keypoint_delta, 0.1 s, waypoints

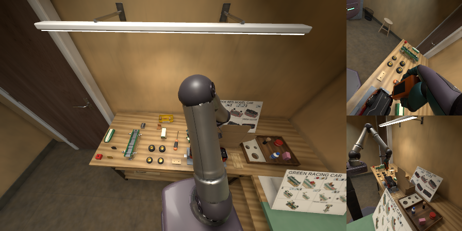R 146 655 403, 0 100 -1, -100 0 7, 35, tips 3 21 123, 23 68 125, 5 74 126, -13 67 122, -28 103 103. Base. Camera 926, 0 73 68, 100 0 0

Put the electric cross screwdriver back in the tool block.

R510480530486500501514500499t506531490i498483494m499488497r502495499l500500500 B500500500
